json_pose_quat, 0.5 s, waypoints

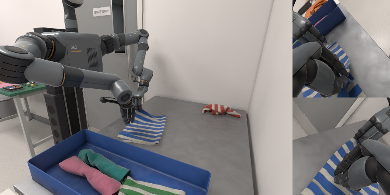R 404 -25 874, -1 2 -100, -35 94 2, 0, tips 17 42 124, 24 54 125, 6 51 125, -13 52 121. L 359 156 876, 1 -2 -100, -9 100 -2, 0, tips 17 -43 121, 24 -57 124, 6 -57 124, -13 -52 121. Base. Camera 855 -632 1260, -46 83 -32, 88 48 0
{"right": {"position": [0.404, -0.025, 0.874], "rotation": [0.001, 0.179, -0.984, -0.012], "gripper": 0.000, "thumb": [0.017, 0.042, 0.124], "index": [0.024, 0.054, 0.125], "middle": [0.006, 0.051, 0.125], "ring": [-0.013, 0.052, 0.121]}, "left": {"position": [0.359, 0.156, 0.876], "rotation": [0.003, -0.044, 0.999, -0.012], "gripper": 0.000, "thumb": [0.017, -0.043, 0.121], "index": [0.024, -0.057, 0.124], "middle": [0.006, -0.057, 0.124], "ring": [-0.013, -0.052, 0.121]}, "base": [0.000, 0.000, 0.000]}

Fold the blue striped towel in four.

{"right": {"position": [0.401, -0.033, 0.862], "rotation": [-0.002, 0.158, -0.987, -0.017], "gripper": 0.011, "thumb": [0.017, 0.031, 0.123], "index": [0.025, 0.063, 0.124], "middle": [0.006, 0.062, 0.124], "ring": [-0.014, 0.063, 0.121]}, "left": {"position": [0.357, 0.154, 0.865], "rotation": [0.002, -0.044, 0.999, -0.012], "thumb": [0.019, -0.059, 0.114], "index": [0.023, -0.045, 0.119], "middle": [0.006, -0.052, 0.122]}}
